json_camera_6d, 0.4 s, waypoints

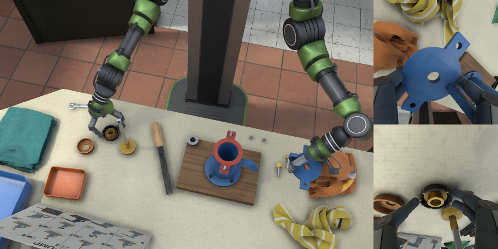R -295 23 1397, 15 74 66, 91 -36 20, 63, tips 0 -41 144, 12 39 146, -12 39 144. L 379 138 1189, -19 52 83, -92 19 -34, 66, tips 0 43 143, 12 -41 145, -12 -38 145. Camera 1277, 1 -46 -89
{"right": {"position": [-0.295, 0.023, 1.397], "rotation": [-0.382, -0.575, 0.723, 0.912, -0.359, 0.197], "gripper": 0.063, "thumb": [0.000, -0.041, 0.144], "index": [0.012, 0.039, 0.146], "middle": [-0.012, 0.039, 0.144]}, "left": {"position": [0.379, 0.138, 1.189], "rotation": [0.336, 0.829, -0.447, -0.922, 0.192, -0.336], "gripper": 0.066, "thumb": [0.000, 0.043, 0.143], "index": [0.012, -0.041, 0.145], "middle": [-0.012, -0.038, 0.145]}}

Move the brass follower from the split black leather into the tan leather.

{"right": {"position": [-0.294, 0.017, 1.386], "rotation": [-0.413, -0.637, 0.651, 0.901, -0.390, 0.190], "gripper": 0.060, "thumb": [0.000, -0.039, 0.142], "index": [0.012, 0.039, 0.144], "middle": [-0.012, 0.034, 0.136]}, "left": {"position": [0.380, 0.136, 1.187], "rotation": [0.335, 0.829, -0.448, -0.922, 0.191, -0.336], "gripper": 0.051, "thumb": [0.000, 0.014, 0.137], "index": [0.012, -0.021, 0.143], "middle": [-0.012, -0.023, 0.143]}}
